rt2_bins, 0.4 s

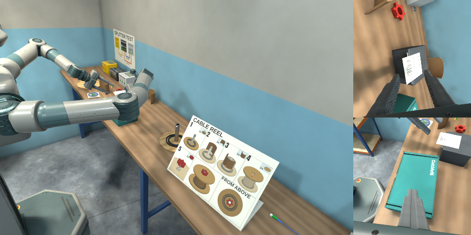R 653 -58 154, -16 60 -79, 99 8 -14, 0. L 675 241 122, 80 -15 -57, 56 -11 82, 55. Base. Camera 95 -1136 755, 59 63 -51, 76 -64 8

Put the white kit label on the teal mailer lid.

0 128 128 128 128 128 128 255 150 124 113 128 128 128 145 128 128 128
